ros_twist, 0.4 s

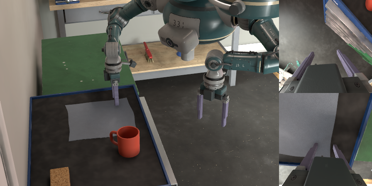R 188 -291 17, 1 0 -100, -71 -70 0, 54. L 255 186 120, 0 0 -100, 0 -100 0, 80. Camera 1491 765 1036, -70 -50 -51, -56 83 -3

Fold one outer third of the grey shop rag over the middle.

right_twist: {linear: {x: -0.001, y: -0.001, z: -0.012}, angular: {x: 0.00, y: 0.00, z: -0.01}}
right_gripper: {position: 0.054}
left_twist: {linear: {x: 0.000, y: 0.000, z: 0.000}, angular: {x: 0.00, y: 0.00, z: 0.00}}
left_gripper: {position: 0.080}
